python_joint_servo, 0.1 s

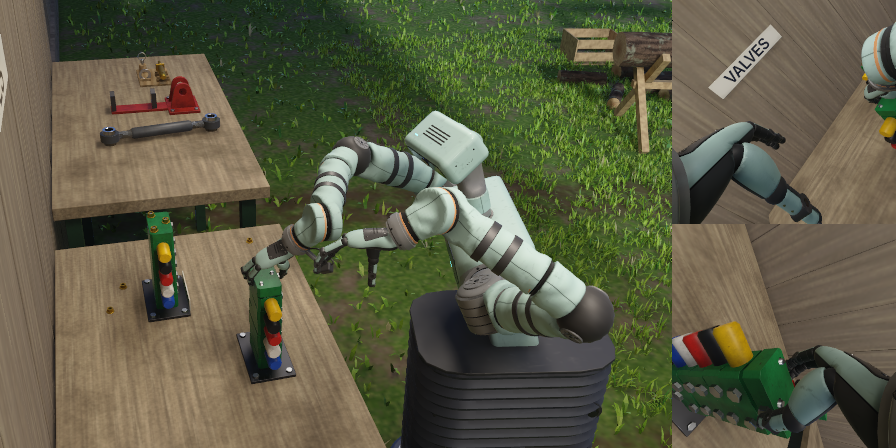R joints 136 15 -87 70 112 -111 94, 567 108 216, 12 -45 -88, 97 26 1, 51, tips 13 7 105, 21 70 105, 5 71 105. L joints 81 136 -24 118 136 -73 50, 422 363 399, 33 0 -94, -94 0 -33, 81, tips 13 11 103, 20 -88 105, 5 -90 105. Torso joints 121. Base. Camera 519 1482 1157, -6 -86 -51, -100 4 4
right.servo_j([2.380, 0.266, -1.526, 1.214, 1.948, -1.939, 1.633])
right.gripper.move(0.051)
right.move_thumb(0.013, 0.007, 0.105)
right.move_index(0.021, 0.070, 0.105)
right.move_middle(0.005, 0.071, 0.105)
left.servo_j([1.410, 2.382, -0.415, 2.060, 2.373, -1.281, 0.866])
left.gripper.move(0.081)
left.move_thumb(0.013, 0.011, 0.103)
left.move_index(0.020, -0.088, 0.105)
left.move_middle(0.005, -0.090, 0.105)
torso.move(0.121)
base.move(0.000, 0.000, 0.000)

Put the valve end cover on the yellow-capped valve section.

right.servo_j([2.377, 0.267, -1.530, 1.224, 1.945, -1.937, 1.643])
right.gripper.move(0.036)
right.move_thumb(0.013, 0.041, 0.097)
right.move_index(0.019, 0.053, 0.103)
right.move_middle(0.005, 0.053, 0.101)
left.servo_j([1.412, 2.383, -0.416, 2.062, 2.374, -1.281, 0.866])
left.move_index(0.020, -0.089, 0.104)
